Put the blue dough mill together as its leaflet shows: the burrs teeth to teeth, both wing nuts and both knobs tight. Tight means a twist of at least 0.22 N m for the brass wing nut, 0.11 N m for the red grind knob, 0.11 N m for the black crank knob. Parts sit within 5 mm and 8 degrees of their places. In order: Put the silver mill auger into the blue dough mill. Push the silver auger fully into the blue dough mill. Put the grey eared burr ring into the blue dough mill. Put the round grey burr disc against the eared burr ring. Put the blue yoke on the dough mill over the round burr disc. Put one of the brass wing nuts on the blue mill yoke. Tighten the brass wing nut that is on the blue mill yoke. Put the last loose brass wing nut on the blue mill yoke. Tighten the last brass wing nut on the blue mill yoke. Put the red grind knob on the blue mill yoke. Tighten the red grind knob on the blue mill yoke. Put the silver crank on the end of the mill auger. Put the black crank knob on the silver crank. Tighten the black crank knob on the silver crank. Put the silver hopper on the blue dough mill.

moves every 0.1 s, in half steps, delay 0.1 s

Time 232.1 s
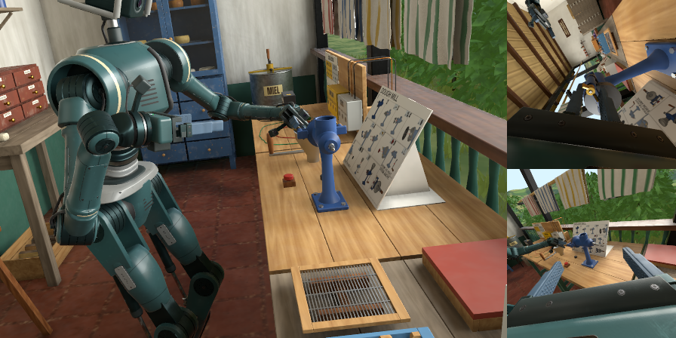C519 R473552481578515560561500421110e393600482 L529590588503501400563577502019e464585683

hold
hold
hold
L494504500501502491500
L494504500502502455500e491516490
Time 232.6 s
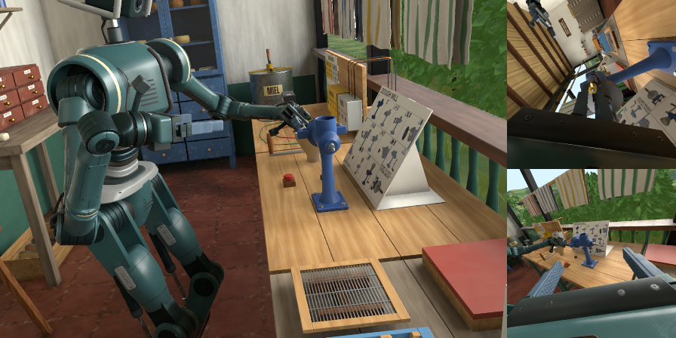C519 R472552481579515560561500421110e393600482 L529590589503500400565576502013e464585683

L494504500504502415500
L494506500505502391500
L496508499505502385500
L498510501505500385500e485530473
L502510499506500387500e486530471
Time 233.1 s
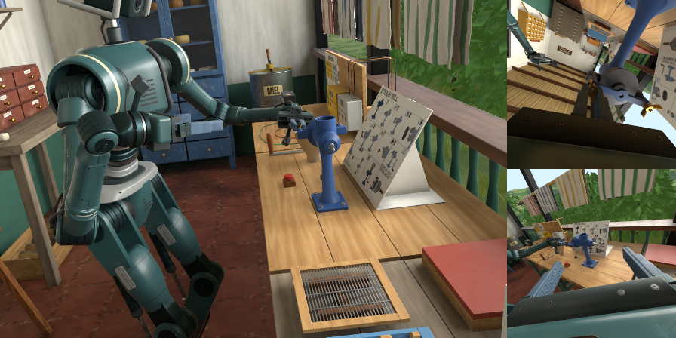C519 R472552481579515560561500421110e393600482 L528589588502500400600507502013e461590679

L504512501506498387500
L506510500505498385500
L509510501503496386500
L511508501503496386500
L513506502502496384500
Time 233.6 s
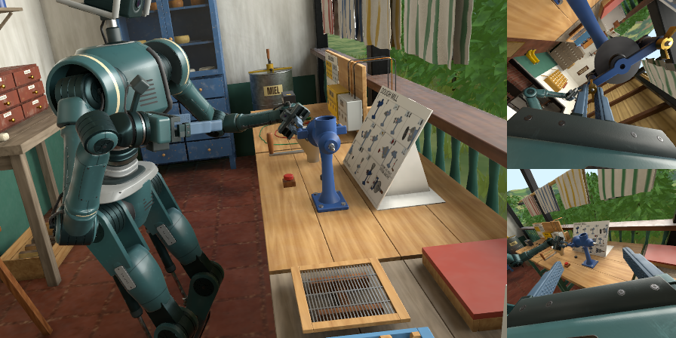C519 R472552481579515560561500421110e393600482 L526590588501500400551414500013e458597672

L515504501502496384500e493522466
L517502501501496384500
L517500501501496384500
L517496501501496384500
L517494501499496385500
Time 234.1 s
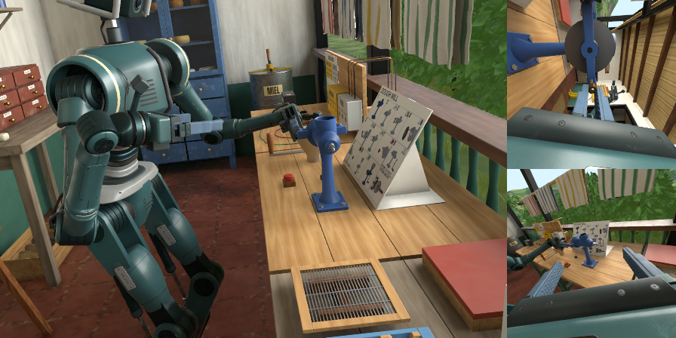C519 R472552481579515560561500421110e393600481 L526591588500502400463407498013e456601666

L515492501499496385500
L515488501498496383500e498512469
L513486500498498383500e498512469
L509486501496498384500e499510471
L506484500496500384500e500508475
